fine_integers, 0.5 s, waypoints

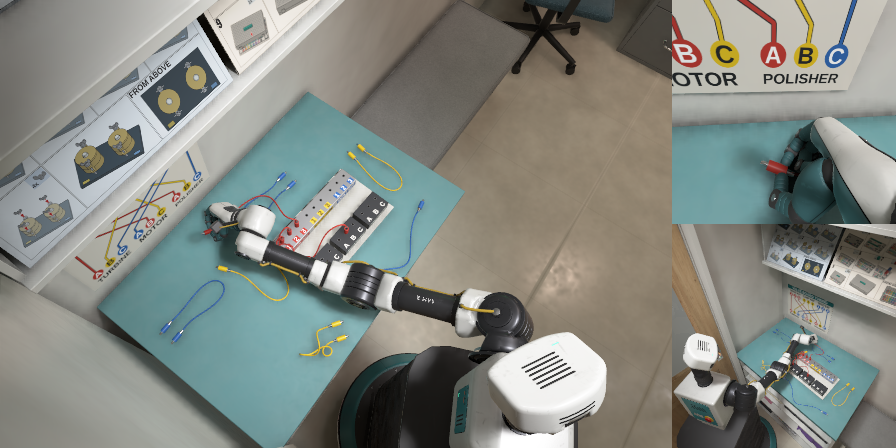R 770 -356 -3, 40 34 -85, 65 -76 1, 2, tips 18 32 106, 19 54 108, 6 44 72, -10 40 64, -21 39 58. Base. Camera 376 112 1272, 4 -41 -91, -98 -20 5
76990,-35620,-309,-26804,-9881,-7644,222,1807,3194,10629,1902,5441,10791,636,4390,7202,-976,4010,6401,-2114,3935,5781,0,0,0

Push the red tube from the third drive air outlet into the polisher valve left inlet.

76950,-35598,-491,-26769,-9860,-7667,0,1807,3864,10352,2012,4625,10440,641,4397,6691,-961,4011,5974,-2089,3977,5423,-2,-9,-4
